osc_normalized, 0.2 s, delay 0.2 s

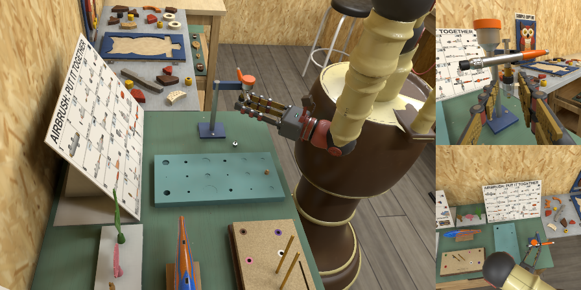R 427 60 123, 84 -55 0, -55 -84 -1, 34. Base. Camera 635 855 713, -13 -72 -68, -99 9 10

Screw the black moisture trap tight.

[0.014, 0.012, -0.005, 0.001, -0.013, -0.344, 0.48, 0.000, 0.000, 0.000]
